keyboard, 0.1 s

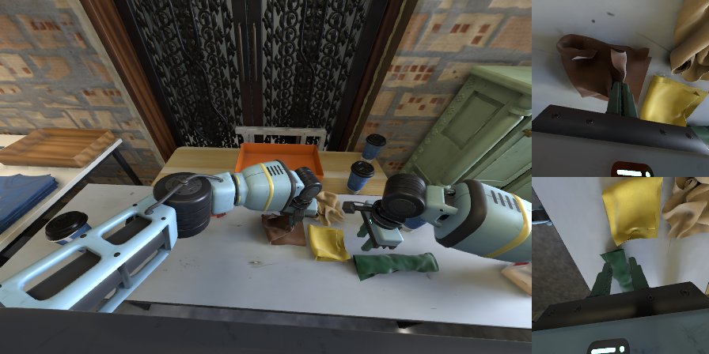R 285 495 232, 0 100 0, 6 0 100, 30. L 98 570 339, -6 100 1, 99 6 -9, 2. Base. Head 3 45. Camera 629, 0 71 71, 100 0 0

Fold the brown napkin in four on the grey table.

L> a10 r11 x2
